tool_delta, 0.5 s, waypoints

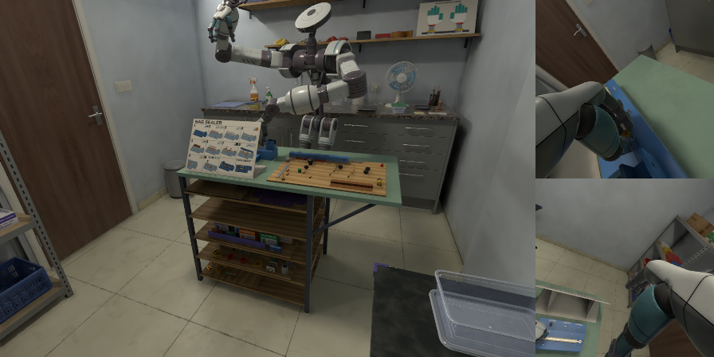R -243 -100 1715, 0 100 0, -63 0 -78, 119, tips 21 -14 152, 30 130 154, 6 130 155. L -68 479 1602, 0 100 0, 86 -1 -51, 13, tips 23 -40 153, 35 -73 155, 9 -74 154. Base. Camera 1395, -2 41 91, 100 4 0

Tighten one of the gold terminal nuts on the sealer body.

R500500501t500500500 L501499498500500431506t499501500i499496500m500497500 B500500500
